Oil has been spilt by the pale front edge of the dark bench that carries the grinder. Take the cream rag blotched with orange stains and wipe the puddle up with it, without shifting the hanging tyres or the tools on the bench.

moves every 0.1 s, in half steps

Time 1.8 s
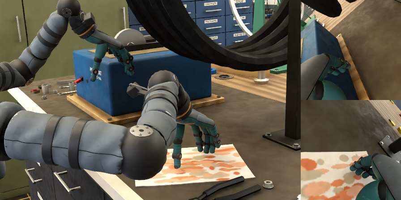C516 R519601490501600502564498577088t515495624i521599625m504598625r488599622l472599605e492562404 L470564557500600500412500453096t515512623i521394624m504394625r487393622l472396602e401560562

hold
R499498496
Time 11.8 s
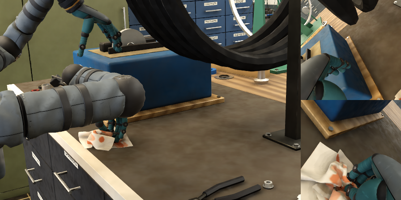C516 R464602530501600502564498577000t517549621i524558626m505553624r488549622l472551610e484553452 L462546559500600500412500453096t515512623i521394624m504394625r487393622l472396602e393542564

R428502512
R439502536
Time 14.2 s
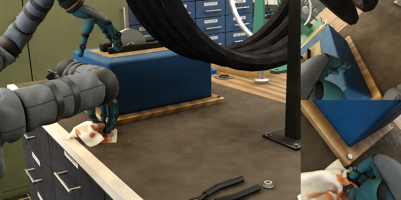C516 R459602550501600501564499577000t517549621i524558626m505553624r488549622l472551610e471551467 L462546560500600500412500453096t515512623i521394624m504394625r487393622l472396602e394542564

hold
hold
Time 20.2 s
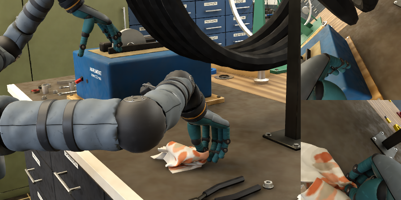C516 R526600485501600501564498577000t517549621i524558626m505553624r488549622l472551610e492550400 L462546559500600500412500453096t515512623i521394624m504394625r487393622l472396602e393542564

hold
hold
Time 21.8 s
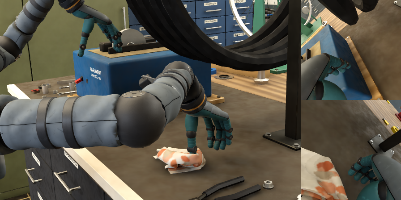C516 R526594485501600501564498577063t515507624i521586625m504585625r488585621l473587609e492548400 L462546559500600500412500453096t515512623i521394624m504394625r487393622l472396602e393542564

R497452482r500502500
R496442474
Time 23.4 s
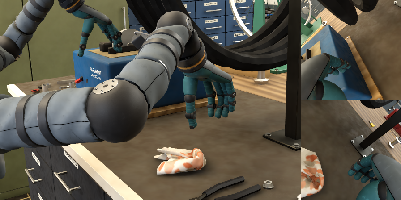C516 R524570467501600501564498577062t515508625i521585626m504586625r487586622l473588609e487541387 L462546559500600500412500453096t515512623i521394624m504394625r487393622l472396602e393542564

hold
hold
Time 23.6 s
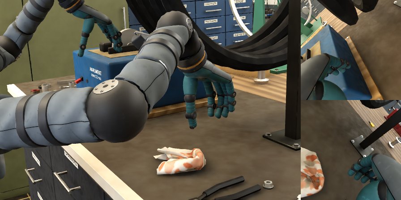C516 R524570467501600501564498577062t515508625i521585626m504586625r487586622l473588609e487541387 L462546559500600500412500453096t515512623i521394624m504394625r487393622l472396602e393542564

hold
hold
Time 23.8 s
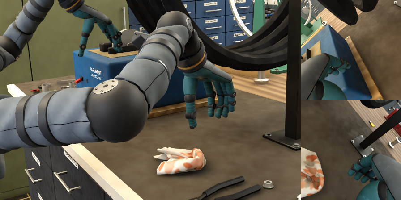C516 R524570467501600501564498577062t515508625i521585626m504586625r487586622l473588609e487541387 L462546559500600500412500453096t515512623i521394624m504394625r487393622l472396602e393542564

hold
hold
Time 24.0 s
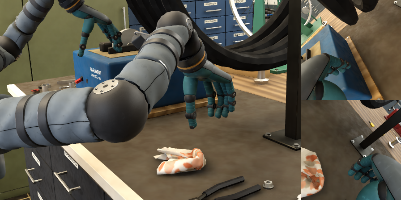C516 R524570467501600501564498577062t515508625i521585626m504586625r487586622l473588609e487541387 L462546559500600500412500453096t515512623i521394624m504394625r487393622l472396602e393542564

hold
hold
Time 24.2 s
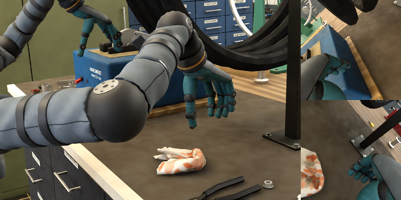C516 R524570467501600501564498577062t515508625i521585626m504586625r487586622l473588609e487541387 L462546559500600500412500453096t515512623i521394624m504394625r487393622l472396602e393542564

done
